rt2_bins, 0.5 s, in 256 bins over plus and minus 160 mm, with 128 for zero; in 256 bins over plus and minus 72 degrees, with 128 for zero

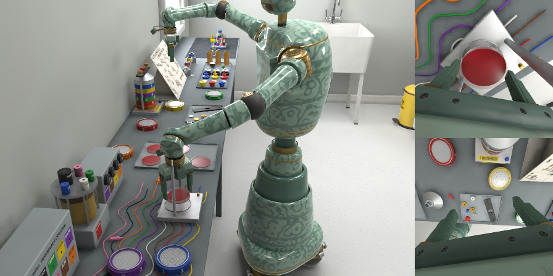R 522 -403 320, 1 1 -100, 7 -100 -1, 105. L 537 490 74, -3 1 -100, -92 -39 2, 86. Base. Camera 559 1746 920, -9 -89 -45, -99 11 -1

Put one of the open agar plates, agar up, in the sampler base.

0 128 128 128 128 128 128 12 127 128 119 128 128 128 60 128 128 128
